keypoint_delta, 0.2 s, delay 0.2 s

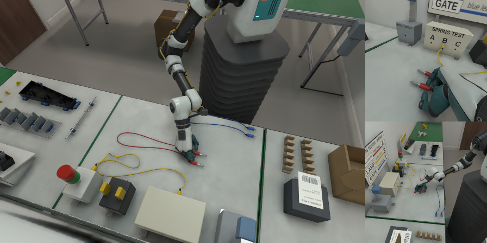R 56 786 359, 43 89 -13, -28 -1 -96, 9, tips 18 30 106, 18 65 108, 6 44 74, -10 40 66, -22 39 59. Base. Camera 1587, 0 83 56, 100 0 0

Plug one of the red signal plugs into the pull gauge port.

R500502500498499494502500509t499505500i500495500m500500500r500500500l500500500 B500500500
